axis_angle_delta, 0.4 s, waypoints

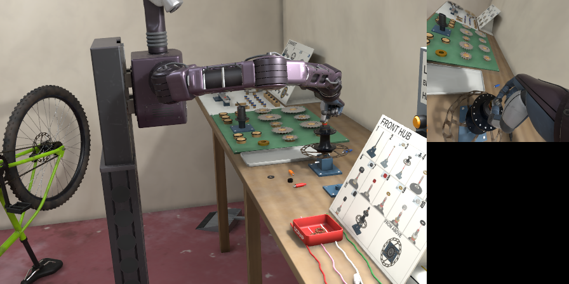R 568 -85 167, -14 10 -99, 63 78 -1, 6, tips 15 25 90, 15 50 92, 6 37 55, -8 35 48, -18 34 44. Base. Camera -22 -1746 673, 12 94 -30, 99 -15 -6

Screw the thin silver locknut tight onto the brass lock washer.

position: 0.0 -0.2 0.0; rotation: 0.01 -0.01 -1.00 30.7; gripper: 0.0; thumb: 0.1 0.3 -0.1; index: 0.1 -0.4 -0.1; middle: 0.0 0.0 0.0; ring: 0.0 -0.1 0.1; little: 0.0 0.0 0.0
base: 0.0 0.0 0.0
